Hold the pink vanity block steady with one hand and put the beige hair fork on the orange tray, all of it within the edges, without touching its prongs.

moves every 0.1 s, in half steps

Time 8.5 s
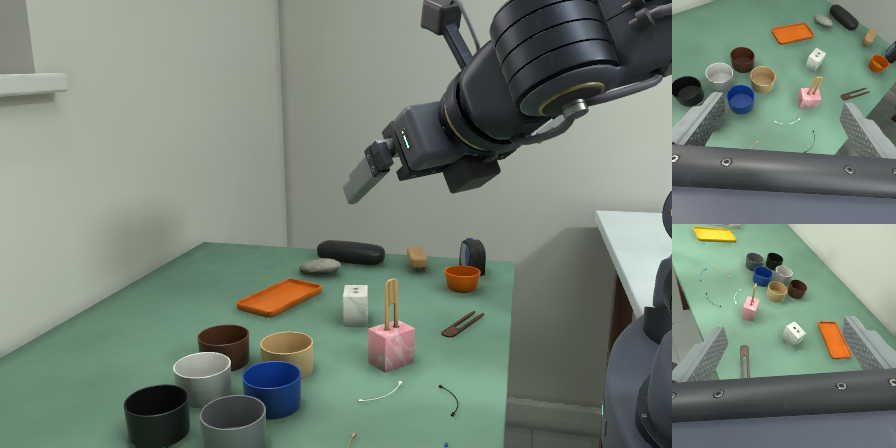C514 R574525521424538447435462566110e663476493 L518528405466552578589491544110e614479362

hold
R493506489501504496500 L503512512492494502500
R481516476503510489495 L508530529478488504500
R466530457507516480500 L513550548468486504500
R457540445510518475476 L514566561462492504490
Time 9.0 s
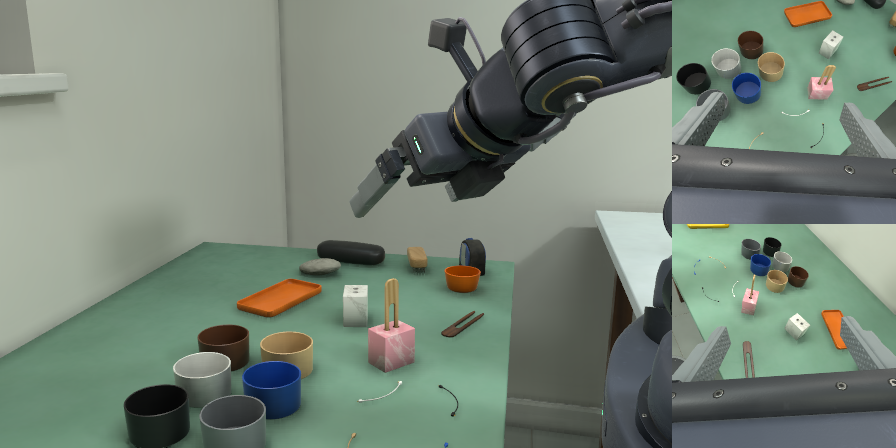C514 R571528516424545452436466569105e666476490 L520534410461561569586499550110e618479363

R450546436509516473500 L516580568461504500500
R448550437509512473470 L516586570464516495491
R447554437509510473500 L516590570469526492500
R449554439507506478468 L516588568476532488491
R449556439503502481500 L515588566484534486500
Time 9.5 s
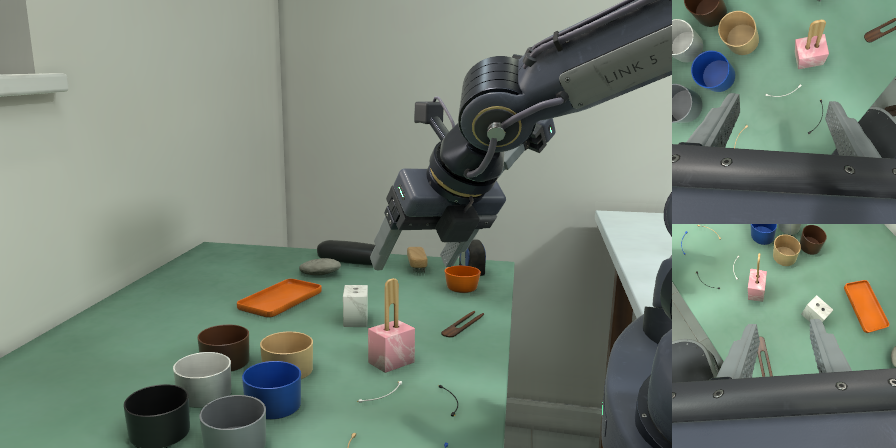C514 R556543498434566464436476573041e665477494 L524559431476582552595508531082e602476364

R449558439502502483482 L515588566492534484500
R449556441497502488500 L517588564501526487500
R449556441492500492500 L516590562510514491500
R449560441486502495500 L515584558518496497500
R448560441484504500500 L513568548525476502500
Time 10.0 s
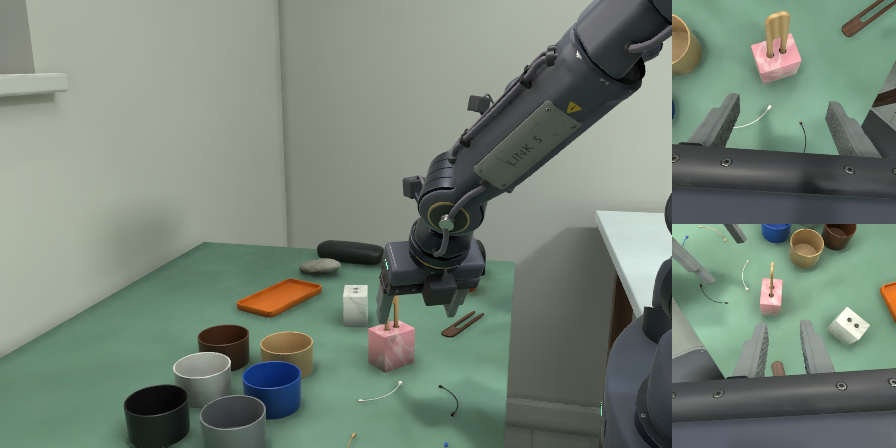C514 R542559483440570461435487575029e647479512 L527581447489580559598499520082e569481364

R449558441477506508500 L510548532527464508500
R450560443472510513500 L505534519523456510500
R457554453471512514500 L503522512520456511500
R466542463472512513500 L503514510518460512500e435540503
R478522479480510511500 L503508505513472509500
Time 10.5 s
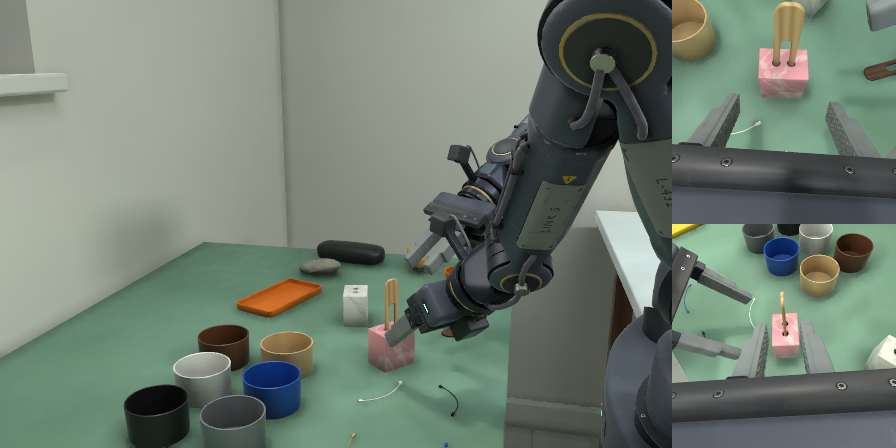C514 R530572470430553452443499582029e625497536 L529589452460566564585500553082e551491362

R492508492489506507500 L502502501507486504500
hold
hold
hold
hold
R492504494 L492510510
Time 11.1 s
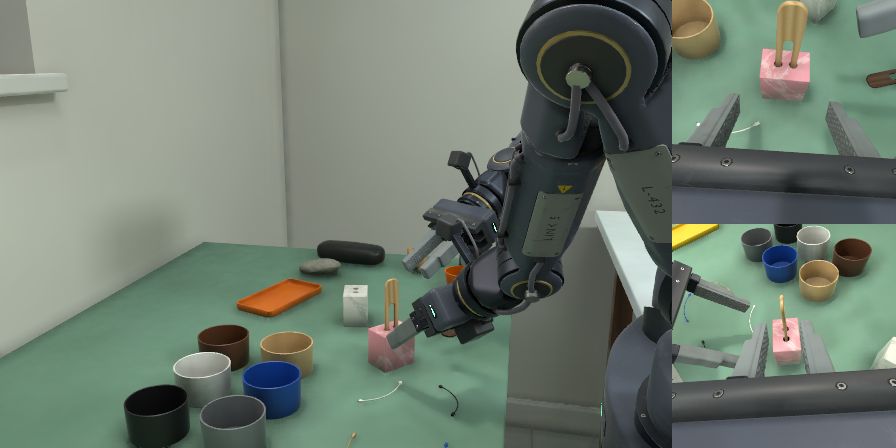C514 R530572470428550452444500583029e623504543 L529589452458564564583500556082e548493363

R484510488 L483522523
R479514483 L478532533
R479514483 L478534535
R481512484 L481532532
R484512488 L484526527
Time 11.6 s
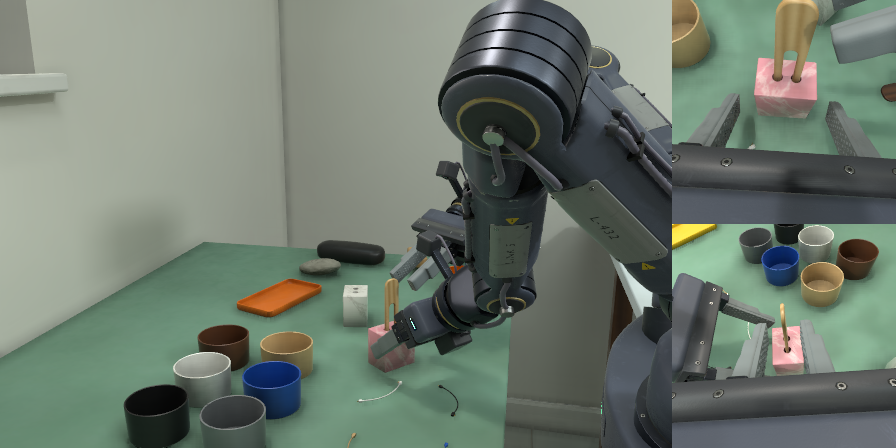C514 R524576466428550452444500583029e615508543 L523597460458564564583500556082e534503369

R487508491 L485522522
R489506490 L489518520500500500460
R492506492e484504494 L492510510500498500460
R494506493e484504496 L499502504500500500460
R497502497e491502498 L502498499
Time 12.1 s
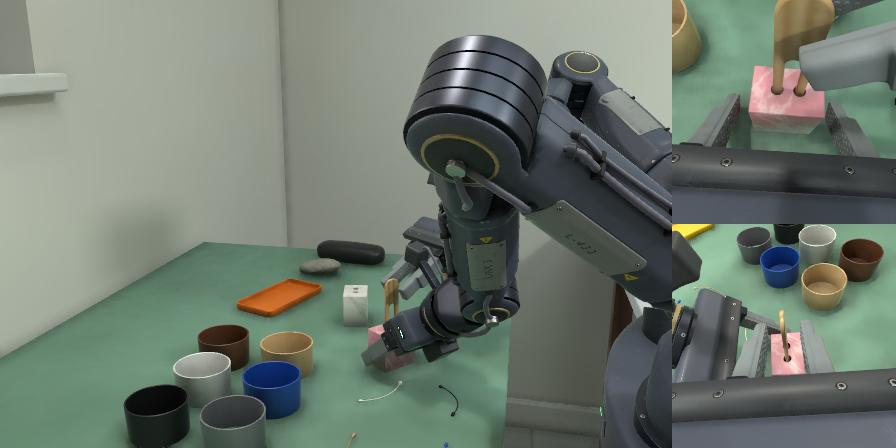C514 R521578464428550452444500583029e610510542 L521601464457564564583500556074e529508373

L502498499500500500460
L502500499500500500460
R502498499500500500470 L502500499500500500490
L502500499500500500490
L502500499500500500490
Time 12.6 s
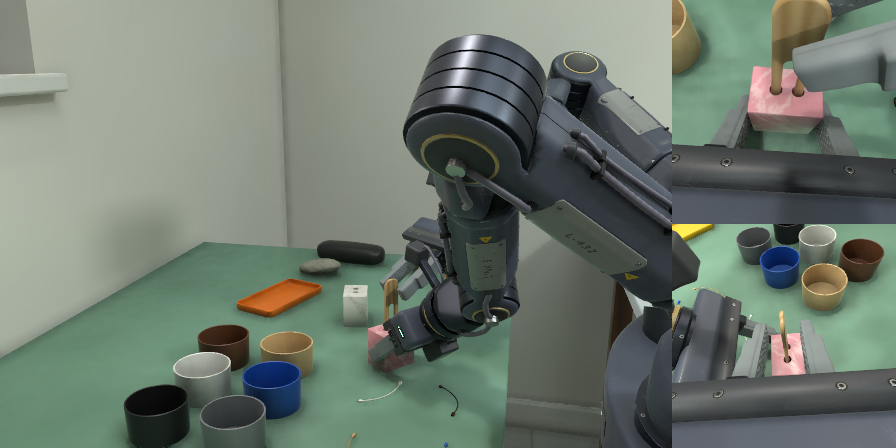C514 R521578464428550452444500583029e610510542 L521601464457564564583500556056e529508373

hold
hold
hold
hold
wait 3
R504498499
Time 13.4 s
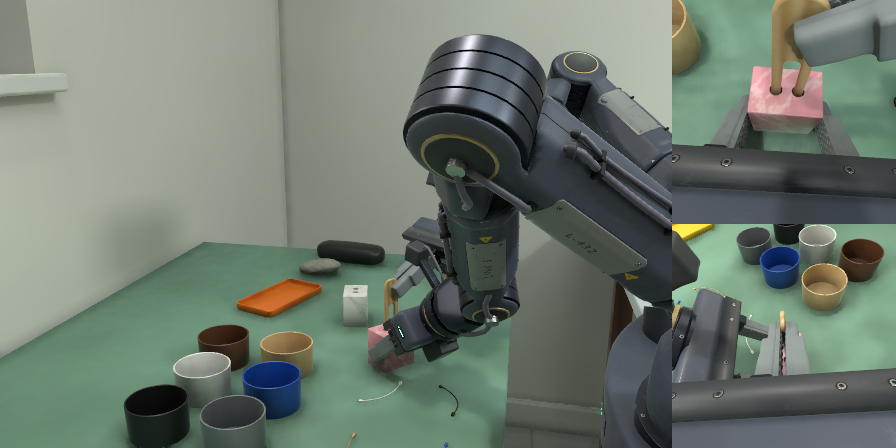C514 R521578464428550452444500583003e610510542 L521601464457564564583500556056e529508373

hold
hold
hold
R502486499
R501474498
R501466498
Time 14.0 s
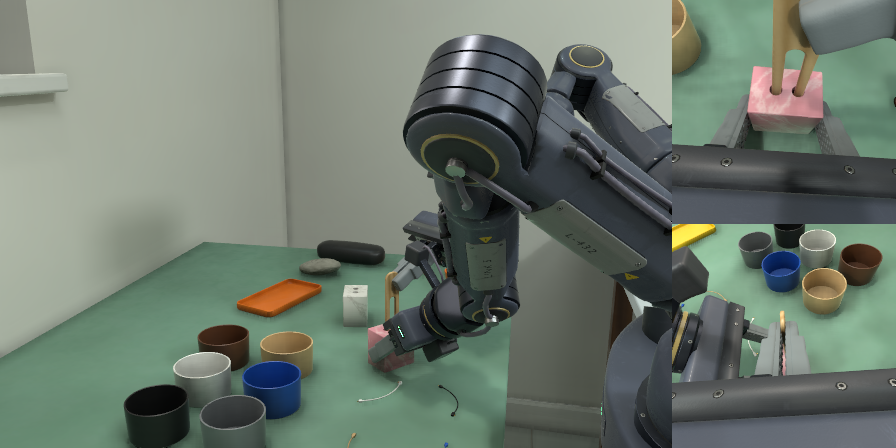C514 R521575464428550452444500583003e611507540 L521601464457564564583500556056e529508373

R500466500
R501462502
R502458499
R502454499
R502456499
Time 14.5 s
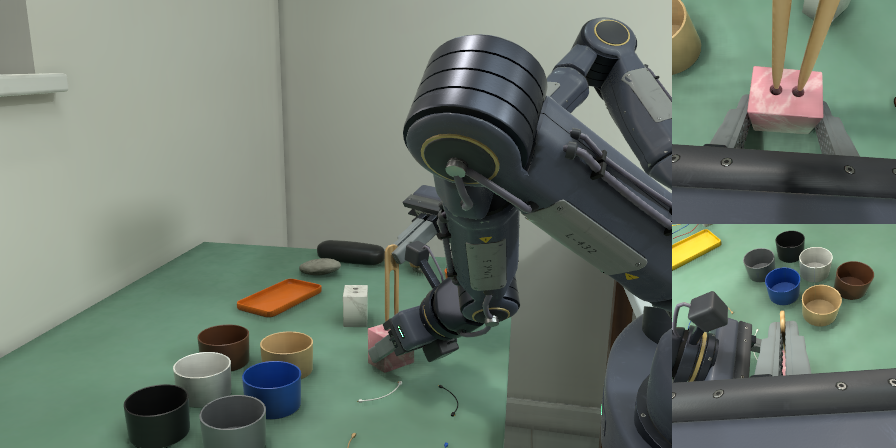C514 R521566464428550452444500583003e617497533 L521601464457564564583500556056e529508373

R502472499
hold
hold
hold
hold
R494496510489512497500
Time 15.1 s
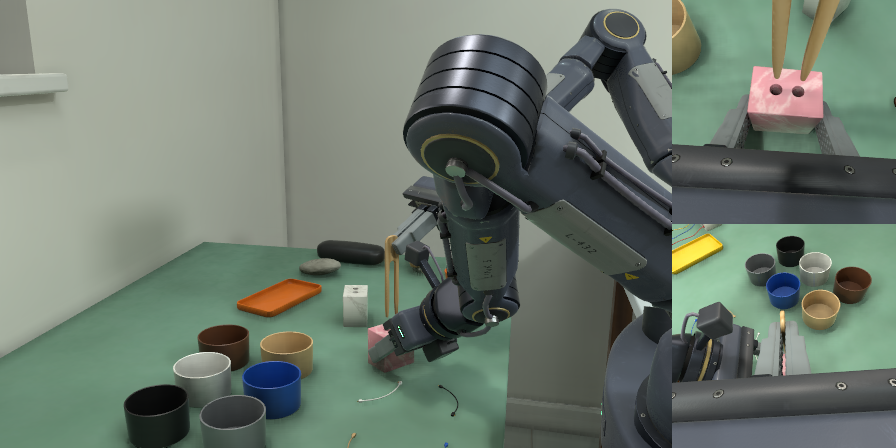C514 R521562464428550452445501583003e619493531 L521601464457564564583500556056e529508373

R487492522475526492500
R481490532464536489500
R479492537460542488500
R478494541459544486500
R476496543459546484500
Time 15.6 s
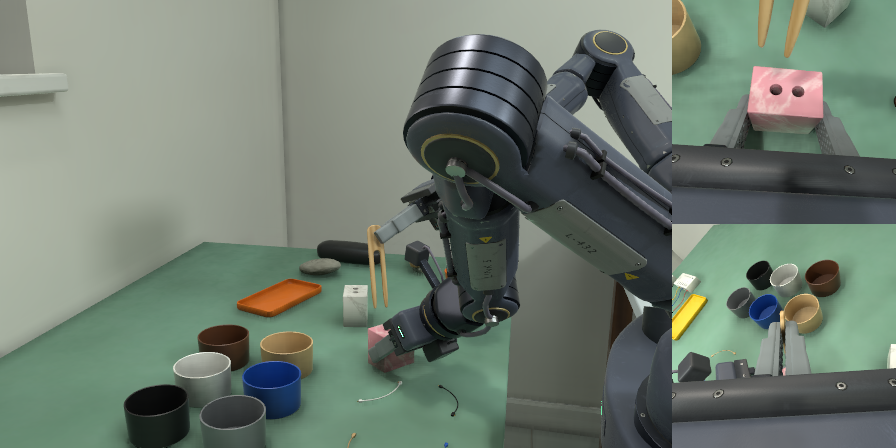C514 R515561473419545463478536591003e619501539 L521601464458564564583500556056e529508373

R473498546461544483500e492522517
R471502549461544483500e490518511
R470506553461546483500
R469510556462544481500
R467514562462544481500
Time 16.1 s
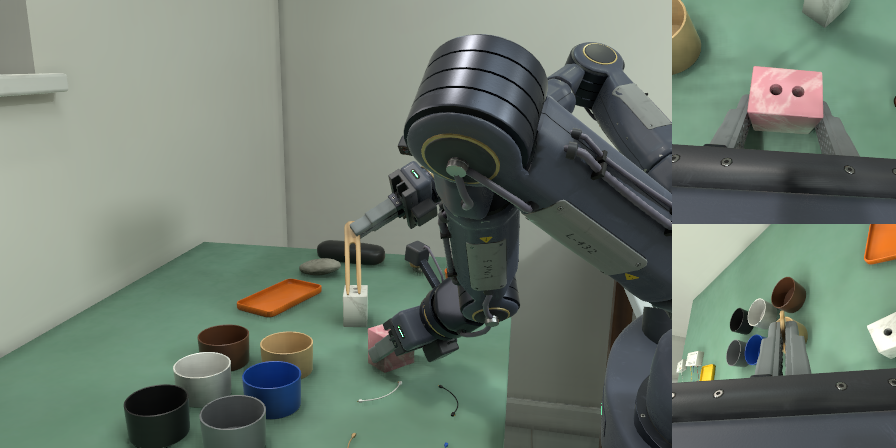C514 R507562487415548481521566572003e616506542 L521601464457564564583500556056e529508373

R467518564462544481500
R466524567461544479500
R462528570461542479500
R461534572461542477500
R460542578460542475500e468540512
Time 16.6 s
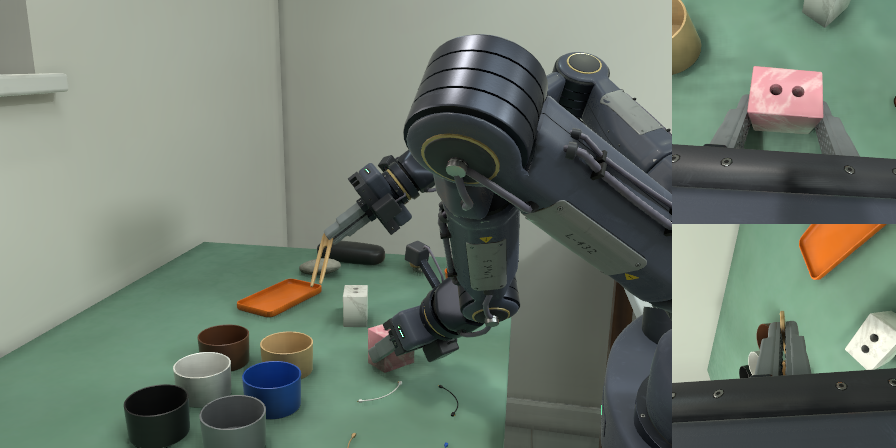C514 R497570506421561494557577530003e611510543 L521601464457564564583500556056e529508373

R459546579459540476500e463554518
R459552581459538476500e462566520
R459554579459536476500e461572518
R460558578455536477500e458582515
R464560576453534479500e459584511
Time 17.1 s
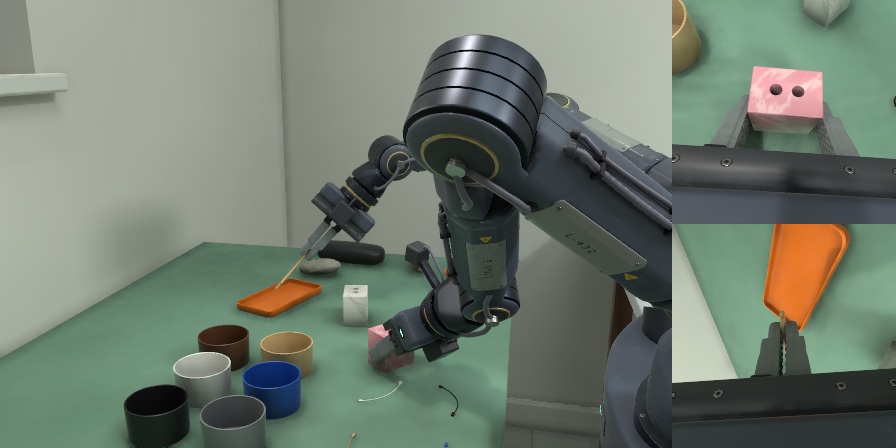C514 R487583525433574492574565484003e601527547 L521601464457564564583500556056e529508373

R465560571453532479500e460590504
R471552557459528484500e465578499
R481540538466520490500e472558495
R490522523480512495500e482532494
Re491512496
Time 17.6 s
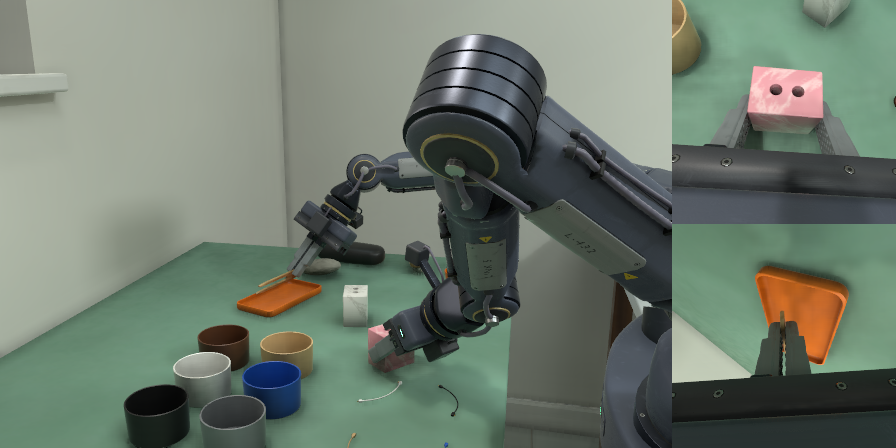C514 R480596538440578480574544449003e594545548 L521601464457564564583500556056e529508373

hold
hold
R501512498
R501524498
R501528498
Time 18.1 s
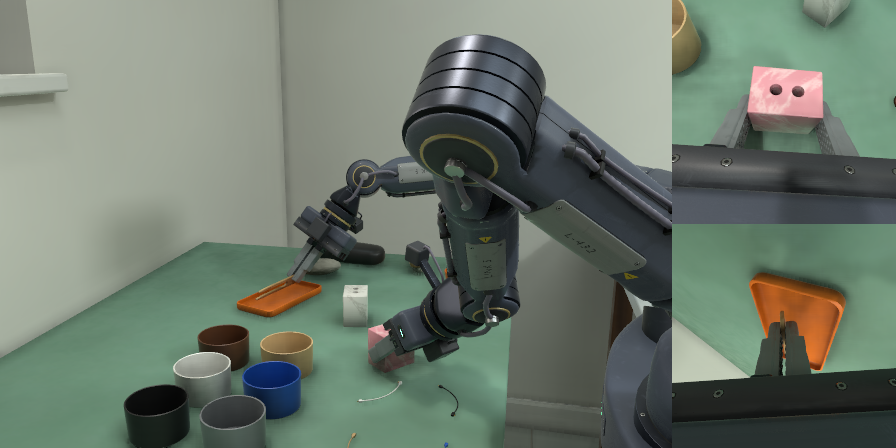C514 R480599538440578480574544449003e593546548 L521601464457564564583500556056e529508373

R502518499500502500500
R502510499
hold
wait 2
R502498499500500500510 L502500499500500500524
hold
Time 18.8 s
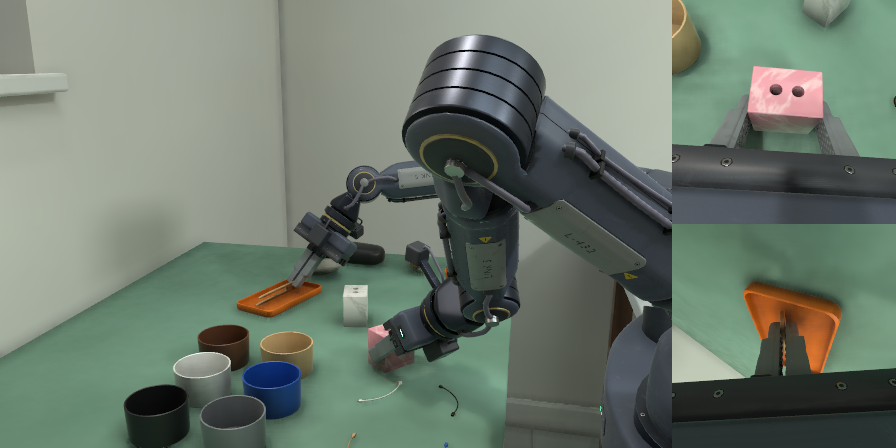C514 R480601538440578481574544449003e593547548 L521601464457564564583500556056e529508373

hold
hold
L500498500
hold
R505498497 L506488492
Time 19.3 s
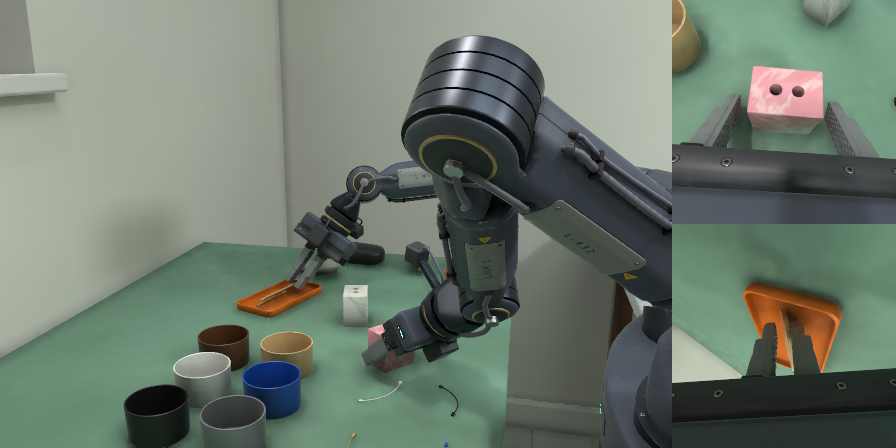C514 R480601538440578480574544449013e593547548 L521601464458564564583500556080e529508373

R514498490 L515468479
R523484492 L524442465
R524460498 L531424453
R528432505 L533422452
R536408509 L528432458
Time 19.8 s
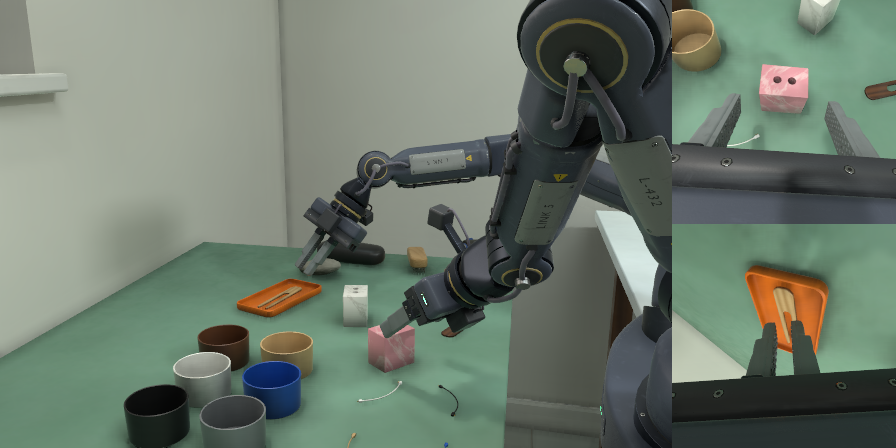C514 R485594537440578481574544449013e598541550 L527587455457564564583500556080e549491364

R536404511500500500527 L520454472
R529420509 L509480487
R517448504 L501496498
R509476502
hold
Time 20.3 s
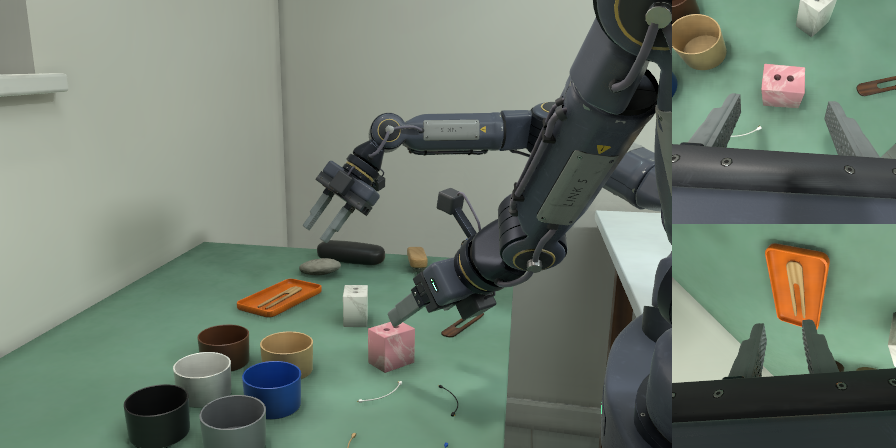C514 R491577539440578481574544449033e605532551 L529581451458564564583499556080e561485362

hold
R501498498
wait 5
L503498497
hold
hold
hold
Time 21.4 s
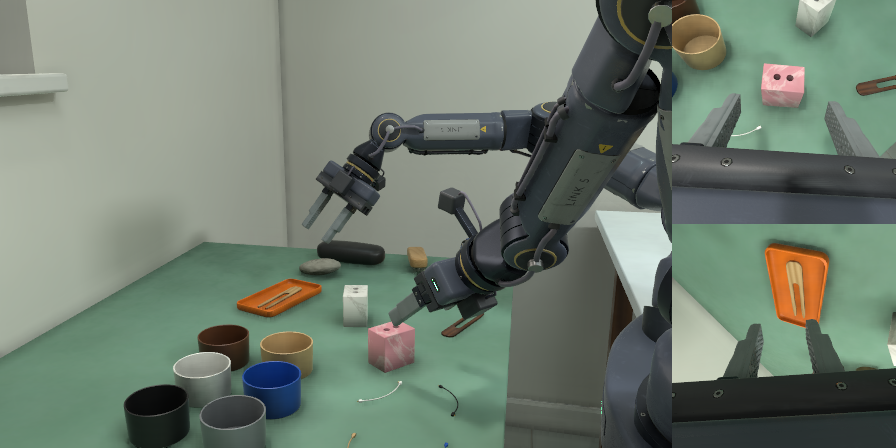C514 R491577539440578481574544449040e605532551 L529581451457564564583500556080e561485361

hold
hold
hold
hold
hold
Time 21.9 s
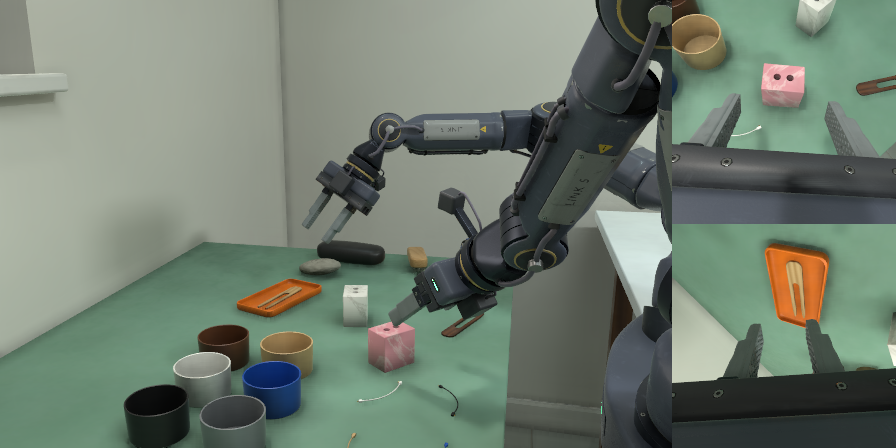C514 R491577539440578481574544449040e605532551 L529581451457564564583500556080e561485362

hold
hold
hold
hold
hold
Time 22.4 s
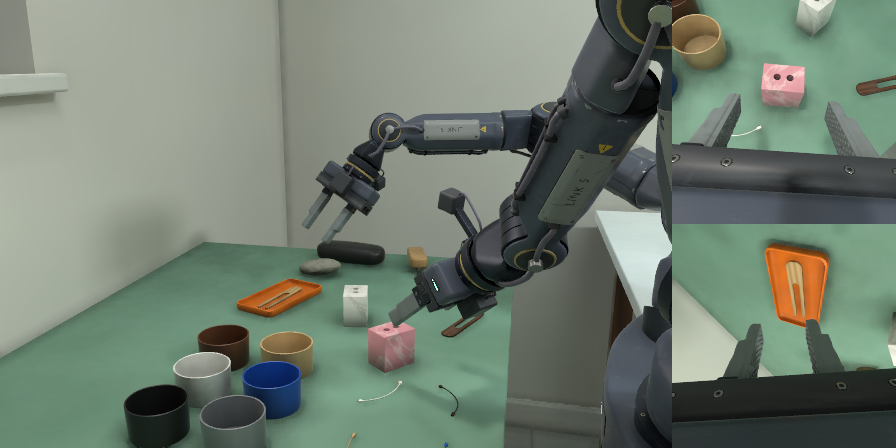C514 R491577539440578481574544449040e605532551 L529581451457564564583500556080e561485362

done
